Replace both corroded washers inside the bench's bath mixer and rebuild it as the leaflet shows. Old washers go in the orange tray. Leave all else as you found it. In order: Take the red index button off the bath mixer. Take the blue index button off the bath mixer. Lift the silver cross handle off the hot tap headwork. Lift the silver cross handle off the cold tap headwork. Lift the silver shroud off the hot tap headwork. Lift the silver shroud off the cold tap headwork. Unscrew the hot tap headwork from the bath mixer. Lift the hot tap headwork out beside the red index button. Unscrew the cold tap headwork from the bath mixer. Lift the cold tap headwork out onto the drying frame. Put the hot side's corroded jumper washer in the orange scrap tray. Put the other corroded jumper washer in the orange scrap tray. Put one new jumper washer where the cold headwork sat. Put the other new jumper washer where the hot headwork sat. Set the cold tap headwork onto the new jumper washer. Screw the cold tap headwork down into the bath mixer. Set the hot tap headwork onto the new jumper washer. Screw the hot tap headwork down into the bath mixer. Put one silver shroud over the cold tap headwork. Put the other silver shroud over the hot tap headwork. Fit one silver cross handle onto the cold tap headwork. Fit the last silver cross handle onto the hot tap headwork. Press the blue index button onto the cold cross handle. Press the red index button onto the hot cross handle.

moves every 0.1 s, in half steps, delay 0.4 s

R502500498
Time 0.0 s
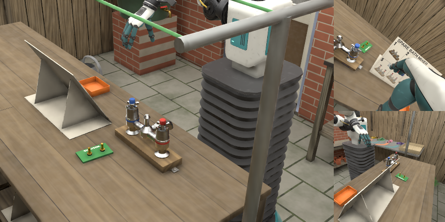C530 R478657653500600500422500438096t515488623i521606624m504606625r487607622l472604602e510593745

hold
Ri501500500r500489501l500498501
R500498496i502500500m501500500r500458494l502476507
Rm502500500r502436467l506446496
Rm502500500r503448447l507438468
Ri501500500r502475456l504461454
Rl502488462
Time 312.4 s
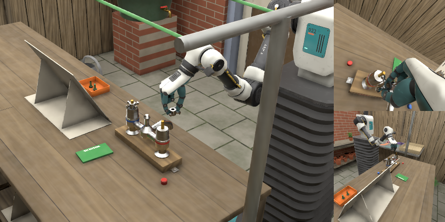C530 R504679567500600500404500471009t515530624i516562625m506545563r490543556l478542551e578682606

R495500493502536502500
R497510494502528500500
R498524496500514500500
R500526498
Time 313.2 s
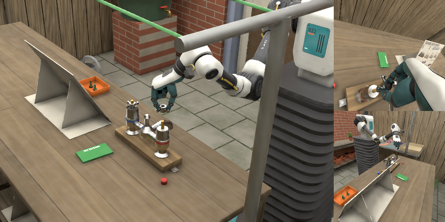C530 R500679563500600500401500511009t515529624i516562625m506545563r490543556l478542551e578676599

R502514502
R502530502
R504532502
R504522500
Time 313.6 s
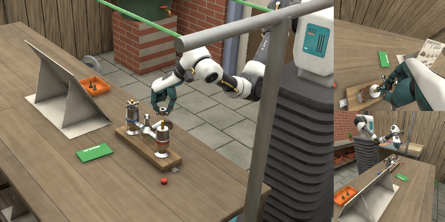C530 R500681563500600500401500511009t515529624i516562625m506545563r490543556l478542551e579676599

R502516500
R502514500
R502508500
hold
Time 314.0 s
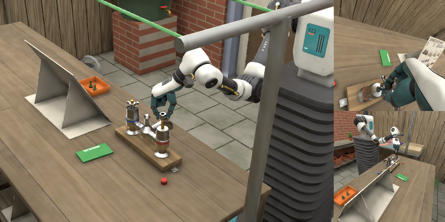C530 R500687564500600500401500511009t515529624i516562625m506545563r490543556l478542551e580679601

hold
R502512498
R502526500
R502534500
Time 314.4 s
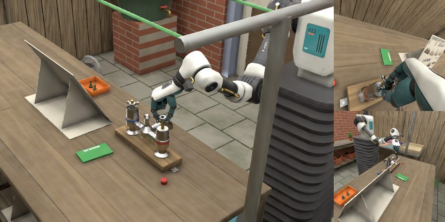C530 R500688564500600500401500511009t515529624i516562625m506545563r490543556l478542551e581680602

R502528500t502513496i502487496
R502516500t500504499i500496499
Rt500499500i500501500
R502498498t500497500i500503500
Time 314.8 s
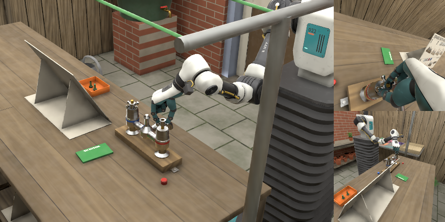C530 R500693564500600500401500511009t515529624i516562625m506545563r490543556l478542551e582682603

Rt500496500i500505500
Rt500490500i500512500m500498503r500500503l500498504
Rt500493500i500510500m500499503r500499504l500499503
Ri500506500m500499509r500498507l501498506
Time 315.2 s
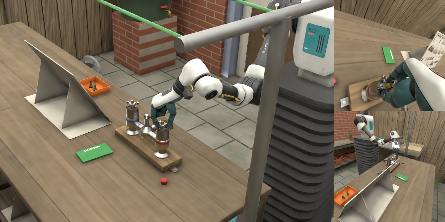C530 R500695564500600500401500511012t515527624i516564626m506545563r490543556l478542551e582683604

Rm500499507r500499504
R502494500m500500506r499501504l500500503
R502478500m500500503r500500502l500500502
R502462500r500500502l500500502
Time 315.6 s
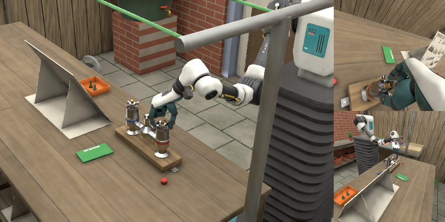C530 R500695564500600500401500511024t515519624i516574626m506544567r490542560l478540554e582683604

R502458500
R504464500500502500500r500499501
R504478500r500499501
hold
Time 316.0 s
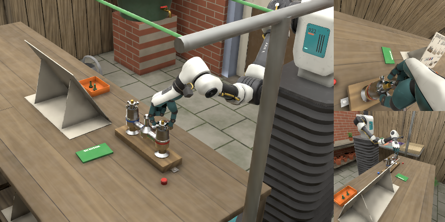C530 R500691564500600500401500511025t515519624i516574626m506543573r490541564l478540558e581681603

Rr500500501
hold
hold
Rt500496501i500506501m500501507
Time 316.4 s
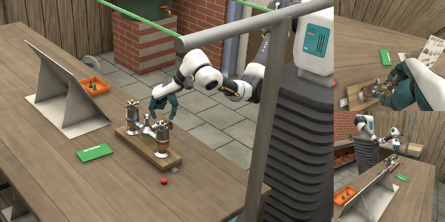C530 R500687564500600500401500511025t515519624i516574626m506543574r490541566l478540559e580679601

Rt499485502i501517501m499506525
Rt500475500i505525500m498530545
Rt500474498i506524498m499552543
Ri507515497m500551527
Rm503534506
Rm502518500
hold
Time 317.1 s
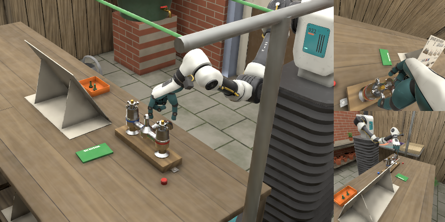C530 R500687564500600500401500511061t515501626i518596627m504557610r490541566l478540559e580679601

hold
hold
R491492521500492500500t500512501i500494500m500492500
R479486544500482500500t500516501i500490500m500488500
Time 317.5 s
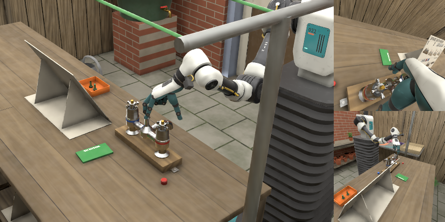C530 R500687564500600500401500511096t515488623i523602626m506604625r490541566l478540559e580679601

R468478569500474500500t500514501m500489500
R462476584500470500500t500512500i500491499m500489500
R457474594500468500500t500513500i500490500m500489500
R457478594500466500500t500513500i500489500m500488500
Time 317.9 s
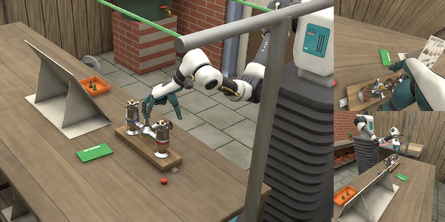C530 R499686567500600500400500508091t515494624i523599626m506602626r490541566l478540559e578681605

R457488594500464500500t500511500i500488500m500488500
R456500596500464502500t500502500i500490500m500488500
R457514594500466500500t500502500i500495500m500494500
R459526590500466500500t500499500i500499500m500499500
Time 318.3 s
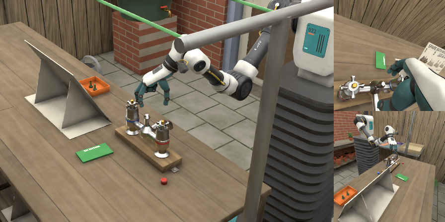C530 R490681584500600500401500486060t515511625i523585626m506588626r490541566l478540559e565683623

R462538586498466500500t500506499i500498499m500498499r500500499
R464548582498466500500t500502500i500499500m500498500r500499500
R467558571498470500500t500505499i500496499m500496499r500500499
R471570557498476500500t500499500i501500500m500499500r500500501
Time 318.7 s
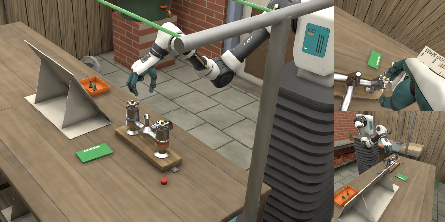C530 R480682604500600501408500461043t515517625i523575626m506576626r490541566l478540559e554681654

R479582540498486500500
R487590529
R494594515m500501500
R499588506
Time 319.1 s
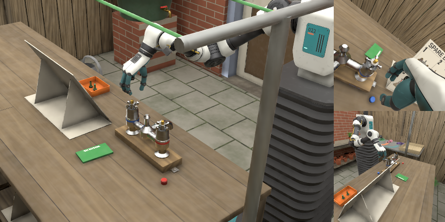C530 R473693620500600501419501441036t515521624i523572625m506573625r490540565l478540559e553674679

R502570500
R502546498
R502524498
hold
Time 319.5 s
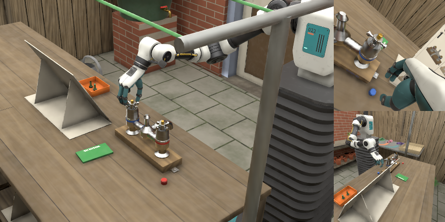C530 R470712625500600500422500437039t515520624i524573625m506574625r490540566l478540559e558678679

hold
hold
hold
R502518500
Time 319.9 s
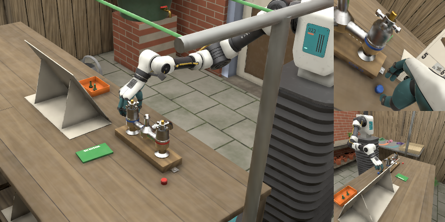C530 R470721625500600500422500438039t515520624i524573625m506574625r490540566l478540559e559680677

R504536500
R504544500
R502534498t500505500i499495500m500494500
R502520498t500512500i499489500m500488500
R502506498i500489500m500488500
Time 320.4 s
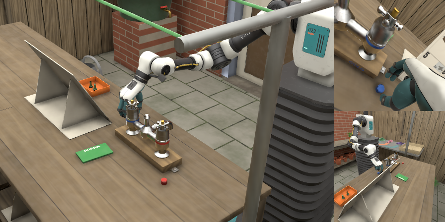C530 R470725625500600500422500438039t515520624i524573625m506574625r490540566l478540559e560682677

R502502500t500511500i500489500m500490500
Rt500503500i500496500m500495500
Rt500501499i500499499m500499499
Rt501509496i499497498m500496497r500500498l501500499
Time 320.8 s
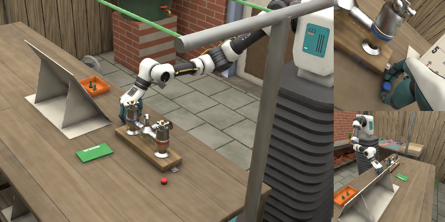C530 R470730625500600500422500438020t515529624i524565625m506564625r490540566l478540559e561683675

Rt502518493i499493497m499493496r500500497l501500497
Rt502520493i498491497m499492496
R502488498t502518494m499492497r500500497
R502468498i498490497m500492497r500500497l500500498
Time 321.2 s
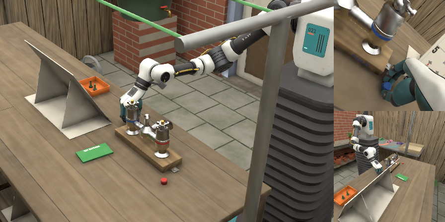C530 R470730626500600500422500438016t515530624i524562625m506561625r490540566l478540559e561683675

R501444494l500500498
R501426488t501517494r500500497l500501498
R502412480
R505404474r500500497l500501498
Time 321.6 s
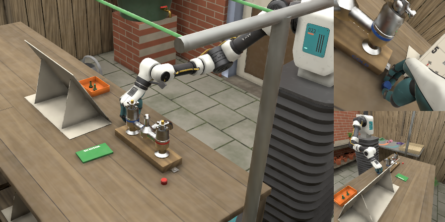C530 R470726625500600500422500438013t516533623i523562625m506560624r490540562l479540555e561683676

R506400470
R504398470
R503398472r500501498l500501498
R504398470
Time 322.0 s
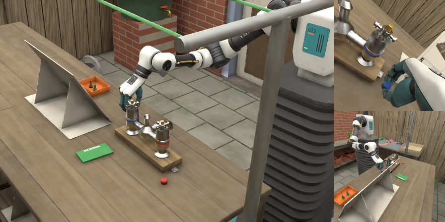C530 R471711622500600500422500438013t515533623i523562625m506560624r490540559l479541554e557678677

R504404464
R505410454r499502499
R507434440
R509468425
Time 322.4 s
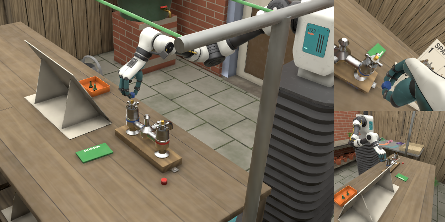C530 R471687615500600500422500438013t515533623i523562625m506560624r490541557l478542551e551674671

R508500430
R505520456
R504524484
R502514498500500502500
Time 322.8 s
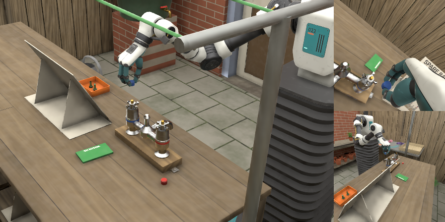C530 R472676604500600500422500438013t515533623i523562625m506560624r490542556l478542551e547672653

hold
R502498498
hold
hold
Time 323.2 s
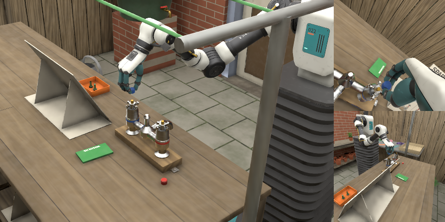C530 R473680599500600500422500438013t515533623i523562625m506560624r490542556l478542551e549675647

R504516500
R504532500
R504534500
R502526500
R502518498t500516495
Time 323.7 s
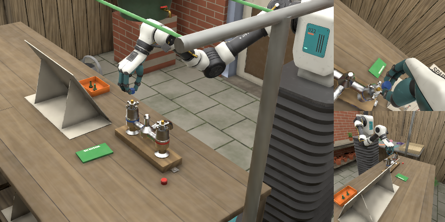C530 R473681599500600500422500438013t515533623i523562625m506560624r490542556l478542551e550675648

R502514498
R502508500
hold
hold
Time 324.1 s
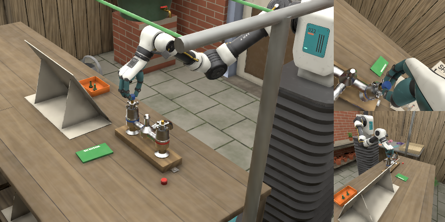C530 R473687599500600500422500438013t515533623i523562625m506560624r490542556l478542551e551678649

hold
R504506498
R504514498
R502520498t502517494
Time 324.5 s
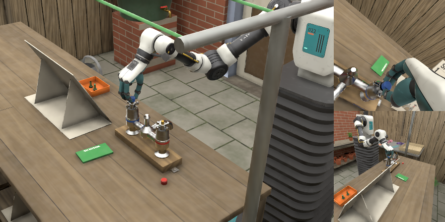C530 R473688599500600500422500438013t514532623i523561625m506560624r490542556l478542551e552678650

R502518500
R504516500
hold
R504506500
R504498500
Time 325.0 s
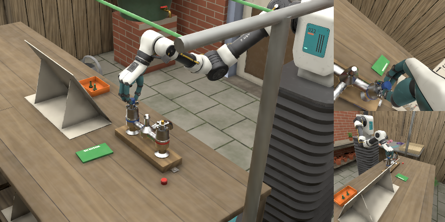C530 R473690599499600500422499438013t514532623i523561625m506560624r490542556l478542551e553679650

R502494498
R504492498
R504492498
R504492500500500500500
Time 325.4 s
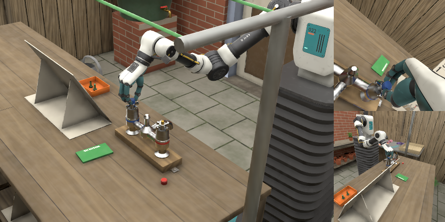C530 R473690599499600500422499438013t514533623i523561625m506560624r490542556l478542551e553679650

hold
hold
R502496498
R502498498t502513496i499492497m500494497
Rt501504499i500498499m500498499
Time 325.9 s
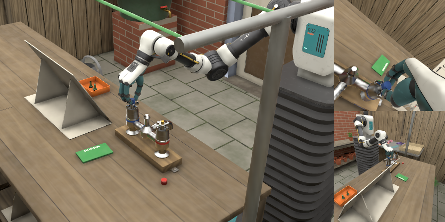C530 R473690599500600500422500438013t514533623i523561625m506561625r490542556l478542551e552679650

R504496500t500499500i500501500m500501500
Rt500497500i500504500m500503500
Rt500495500i500505500m500505500
Rt500488500i500512500m500513500r500500503l500498504
R502498498t501490500i500509500m500512500r500499504l500499503
Rt501493501m500507501r500498507l501498506
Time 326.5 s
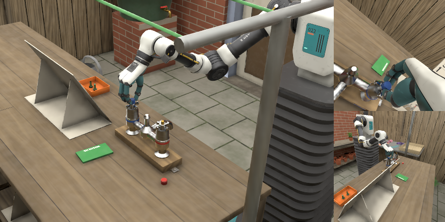C530 R473690599500600500422500438016t514531624i524563625m506562625r490542556l478542551e552679650

R502494498i500501500r500499504l501500503
R502472498r500501504l500500503
R503448492r500500502l500500502
R509448461r500500502
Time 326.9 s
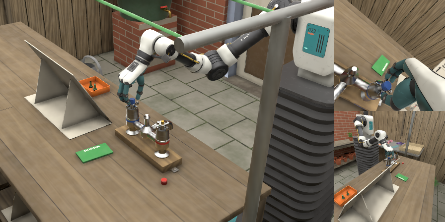C530 R473690599500600500422500438038t514521624i524573625m506574625r490542559l478540554e552679650

R517464425
R520478398r500499501l501500501
R521486390r500499501
R523494388
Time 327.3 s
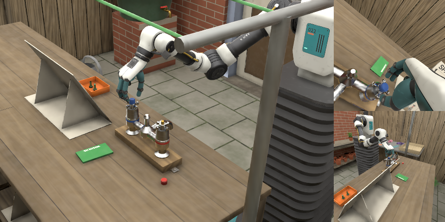C530 R473683598500600500422500438040t515519625i524574625m506574626r490541564l478540558e550676645

R527500390r500500501l500499501
R535514395
R544532400
R551554413
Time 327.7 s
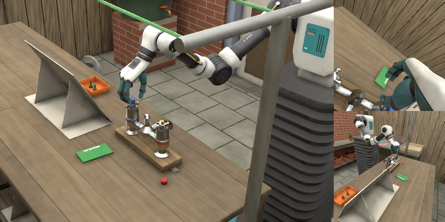C530 R477679577500600500422500438040t515519625i524574625m506574626r490540565l479540559e554672622

R553566426
R556574434
R556574434
R554578438
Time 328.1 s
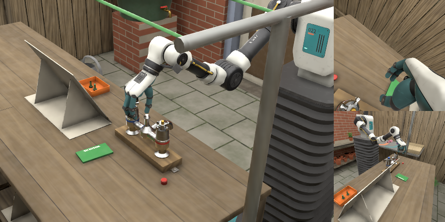C530 R484684555500600500422500438040t515519625i524574625m506574626r490540566l479539560e564671607

R549578443
R539580456
R528578471
R516566486
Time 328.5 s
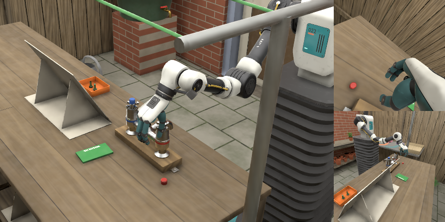C530 R495699541500600500422500438040t515519625i524574625m506574626r490540566l479539560e575676601

R507548495
R504526498
hold
hold
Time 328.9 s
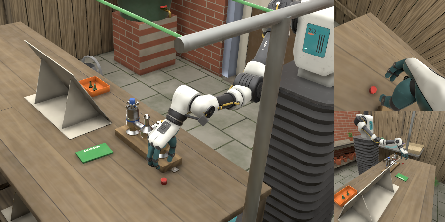C530 R502716533500600500422500438040t515519625i524574625m506574626r490540566l479539560e580678600

R502518502
R502536502
R502542502
R502532500t500507500i500495501m500493500
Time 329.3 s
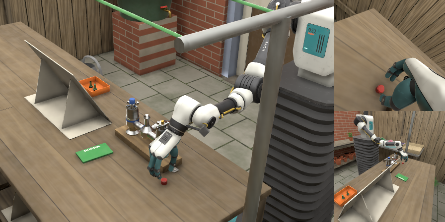C530 R502721532500600500422500438040t515519625i524574625m506574626r490540566l479539560e581678600

R502520500t500513500i500489501m500487500
R502508500i500489500m500487499
Rt500504499i500496499m500498499
Rt501507498i499496498m500496498r500500499l500500499
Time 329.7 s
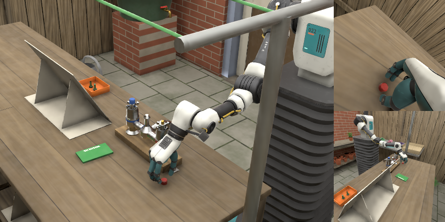C530 R502728533500600500422500438039t515519625i524574625m506574626r490540566l479539560e581679601

Rt501513496i499494498m500494497r500500497l501500497
Rt502518495i499491498m500490497
R502496500t501517494i499491498r500500497l501501497
R502478500r500500497l501501497
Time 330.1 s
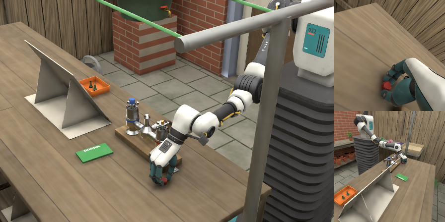C530 R502730533500600500422500438019t515530624i524564625m506563625r490540566l479539560e581679601

R502456500t501517494i498491497m499492497
R502434504t500512497i499492498m499494498r500500497l500500498
R503424510r500500497l500500498
R502418516l500500498
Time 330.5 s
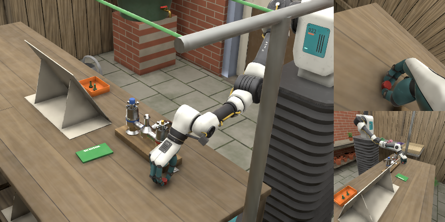C530 R502729533500600500422500438014t516533624i524562625m507561625r490540563l479539556e581679601

R501418524t501515495m500493497r500501497l500501498
R500416536t502517494i498491497m500492496
R498414548t502519493m500491496l500501499
R499416558i498490496r500501499l500501499
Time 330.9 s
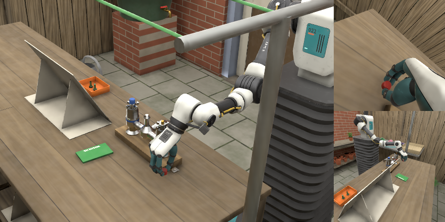C530 R502716534500600500422499438014t515533624i524562625m506561625r490540559l479540554e581679601

R499416562
R498416566r500501499l500501499
R498416566
R498426566
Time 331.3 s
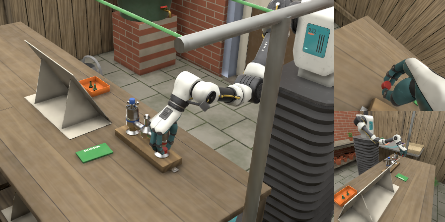C530 R502698542499600500422499438013t515533624i523562625m506561625r490541557l478541552e579680603

R499444562
R501482542
R502518518t501515495i499491498m500493498r499501500
R502524504t501513496i499492498m500494498
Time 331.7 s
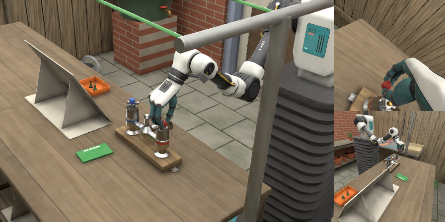C530 R501681556499600500422499438013t515533624i523562625m506561625r490542556l478542551e573679607

Rt501512496i499493498
hold
hold
R504516500
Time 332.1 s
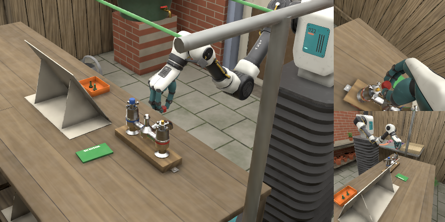C530 R501679564500600500422500438013t515533624i524562625m507561625r490542556l478542551e571681611

R504532500
R504534500
R502526500
R502520500
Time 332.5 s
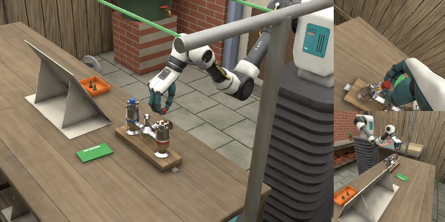C530 R501680564500600500422500438014t515533624i524562625m507561625r490543556l478542551e571682612

R502514500
R502508498
hold
hold
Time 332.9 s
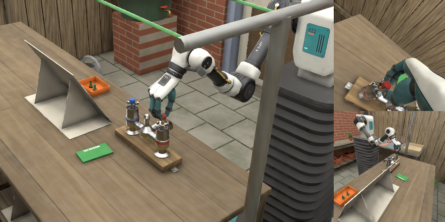C530 R501687564500600500422500438014t515533624i524562625m507561625r490543556l478542551e573685614

hold
R502506500
R502514500
R502520500
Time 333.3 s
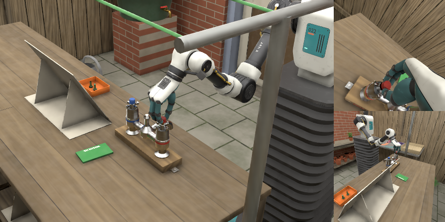C530 R501688564500600500422500438014t515533624i524562625m507561625r490543556l478542551e574685614

R502518498
R504516500t501515495i499493497
Rt502517494i499492497m499493497
R504506500t502519493i498491497
